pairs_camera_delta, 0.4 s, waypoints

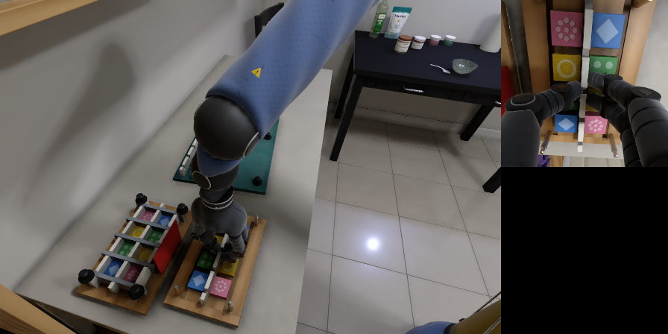R -67 187 618, -4 71 70, 96 21 -16, 3, tips 0 -14 176, 15 11 178, -15 12 178. Base. Camera 623, 3 -71 -70

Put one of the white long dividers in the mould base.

position x=+0 y=+0 z=+0 rotation rx=+0.0 ry=-0.1 rz=+0.0 grip=+5 thumb thumb_x=+0 thumb_y=-3 thumb_z=+0 index index_x=+0 index_y=+3 index_z=+0 middle middle_x=+0 middle_y=+3 middle_z=+0 | base forward=+0 left=+0 turn_left=+0.0
